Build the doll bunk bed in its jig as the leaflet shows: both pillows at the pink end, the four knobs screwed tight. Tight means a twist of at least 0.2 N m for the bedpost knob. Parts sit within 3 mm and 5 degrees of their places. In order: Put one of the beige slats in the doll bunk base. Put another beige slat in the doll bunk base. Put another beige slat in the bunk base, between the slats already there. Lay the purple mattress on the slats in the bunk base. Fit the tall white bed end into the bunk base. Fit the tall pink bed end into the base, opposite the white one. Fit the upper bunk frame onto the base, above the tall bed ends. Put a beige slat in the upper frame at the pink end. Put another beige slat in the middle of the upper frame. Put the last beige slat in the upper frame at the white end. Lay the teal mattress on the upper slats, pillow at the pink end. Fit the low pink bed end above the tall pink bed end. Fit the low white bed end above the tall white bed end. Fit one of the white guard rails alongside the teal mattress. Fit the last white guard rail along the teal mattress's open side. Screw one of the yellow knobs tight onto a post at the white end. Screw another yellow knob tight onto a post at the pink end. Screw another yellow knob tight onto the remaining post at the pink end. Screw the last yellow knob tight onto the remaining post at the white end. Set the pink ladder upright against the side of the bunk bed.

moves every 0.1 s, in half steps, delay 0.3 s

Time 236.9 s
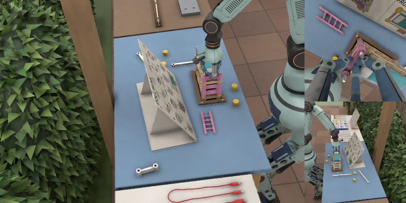C545 R538755533498600492491508599004t500486647i507505645m494505645e598630522

Rt500495499
Rt500495499i504502500m496502500
Rt500495499i501500500m498501500
Rt500492501i499499500m500500501
Rt500492501i498499500m502499500
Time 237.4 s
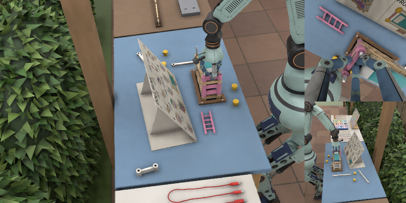C545 R538755533498600492491508599011t500482646i510506645m491506645e598630522

Ri498499500m503499500
Rm503499500
Rm501499500
hold
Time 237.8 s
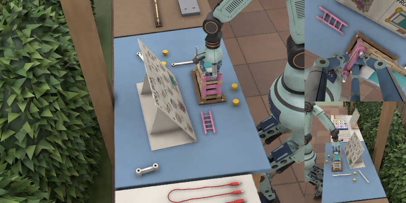C545 R538755533498600492491508599017t500473646i510506645m491506645e598630522

hold
R502496499
R500490500
R500484503
R501480504500498500500
R501470504500494500500
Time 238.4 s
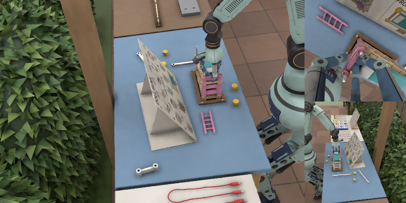C545 R538754533498600492491508599017t500471646i509506645m492506645e599630522

R500458503500488500500i500499501m500500501
R500436500500470500500
R500416497499452498500i500499501
R497406487500444497500i499500501
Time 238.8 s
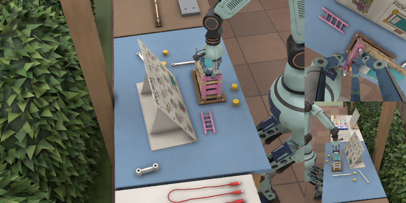C545 R538749534498600492488508599016t500471646i509506645m492505645e603629521

R493408472500438497500
R489434445500438497500
R482460420500436497500
R478494405500436497500
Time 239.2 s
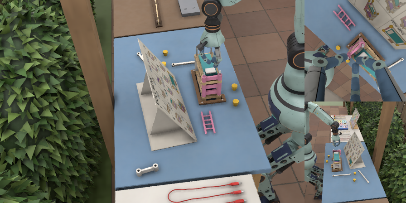C545 R538731532502600492454508588016t500471646i509505646m492505646e612627519

R478520402499438498500
R481534403499440498500
R481538403499438498500
R477540401499436498500
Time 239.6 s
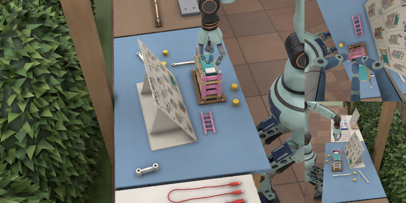C545 R535724518506600495422508562016t500471646i508505647m492505646e611627520

R472540404499438498500
R468542405499438498500
R463542409500438500500
R459544413500438500500
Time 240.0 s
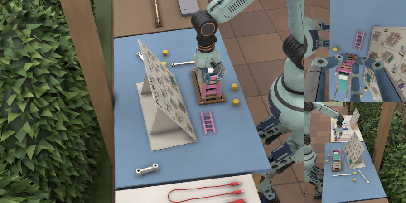C545 R529732494510600499402510514016t500471646i508505647m492505646e596631516

R452544418500438500500
R443542422500438500500
R436542426500438500500
R431542432500438503500
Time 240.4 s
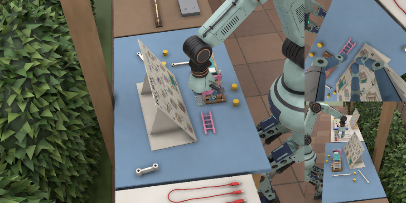C545 R521741476510599505406511469016t500471646i508505647m492505646e581638506

R427542440500438503500
R422540447501438502500
R417540451501438502500
R414540456500438503500
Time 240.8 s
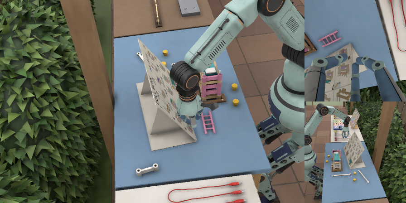C545 R507750460507599510430512429016t500471646i508505647m492505646e567650494

R412538457500438503500
R411540459500438503500
R413542462501438504500
R419546465501440504500
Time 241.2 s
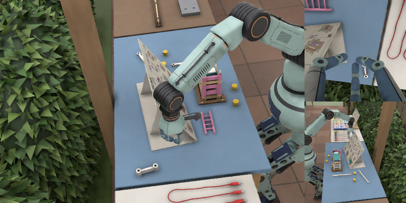C545 R489759450502599512470512405016t500471646i508505647m492505646e555667485

R431544468500448503500
R451542477500466503500
R474534490500484503500
R489518499
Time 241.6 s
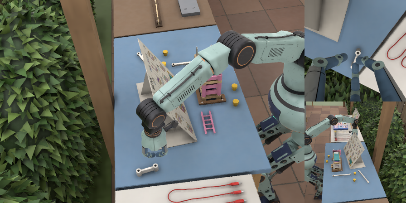C545 R471768442496599512514513402016t500471646i508505647m492505646e546690477

R496506501
R499502498498500501500
hold
R500500500
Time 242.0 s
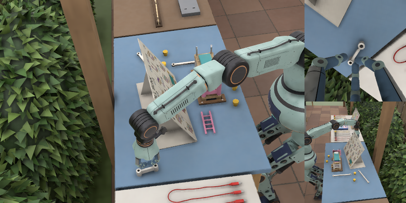C545 R466773440494599511526513404016t500471646i508505647m492505646e544698476

R500502500t500504500i512507500m487507500
R499514498i513507500
R499528496i512506500
R499540496500498500500
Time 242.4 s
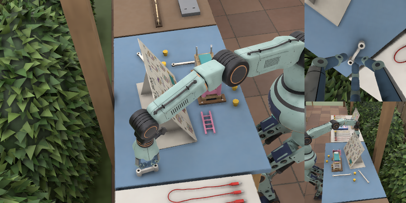C545 R466774440493599511526512404016t500471646i508505647m492505646e544697476

R499546498
R500542500
R499526498
R500514500
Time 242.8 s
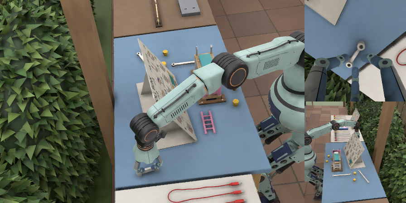C545 R466780439493599511526512404032t500475646i521512647m479512646e543702476

hold
hold
hold
Rt500504500i496498500m503498500
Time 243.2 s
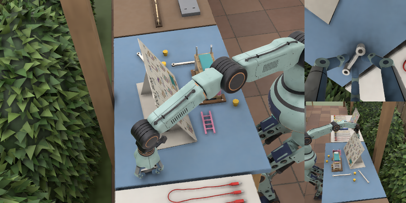C545 R465786439493599511526512404033t500475646i522512647m479512646e543704475

hold
Rt500504500i496498500m503498500
Rt500504500i496497500m504498500
Rt500504500i496498500
Rt500504500i496497500m504498500
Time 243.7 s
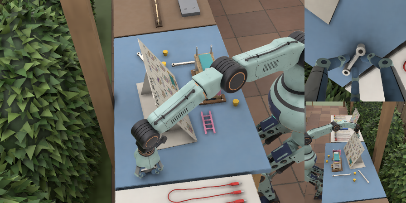C545 R465785439493599511526512404028t500478646i519511647m481511646e543704475

Rt500504500i495498500m504498500
Rt500504500i495498500m504498500
Rt500504500i495497500m504498500
Rt500499500i495497500m504497500
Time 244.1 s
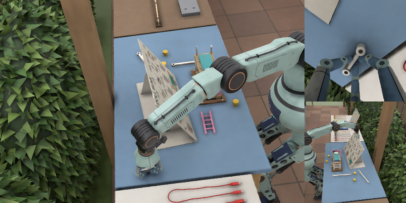C545 R465785439493599511526512404018t500483646i514508647m485509646e543704475

Rt500499500i500499499m504497500
Rm504497500
Rm504497500
Ri501500500m505497500
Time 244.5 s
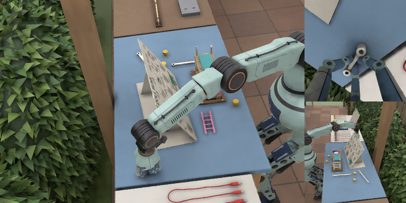C545 R465785439493599511526512404011t500484647i510506647m489507647e543704475

Rm505496500
Rt500506498i495497498m506496496
Rt500511495i489494494m510493492
Rt500515492i485491490m514490488
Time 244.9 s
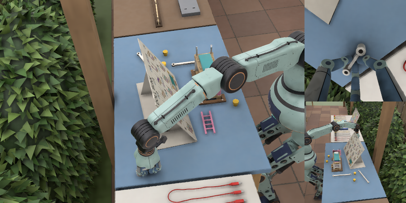C545 R465785439493599511526512404009t500483647i511506646m493505648e543704475

R500498500t500514493m512490490
R500490500i487492492
R503478500m512489491
R515466503
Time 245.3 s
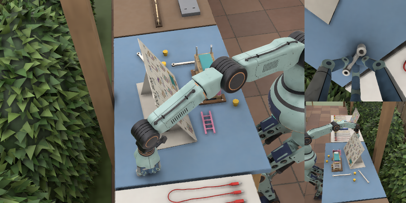C545 R465785439493599511526512404004t500485646i507505645m496505646e543704475

R531454506500502500500
R559448510
R584450515500502500500
R597456520500504500500
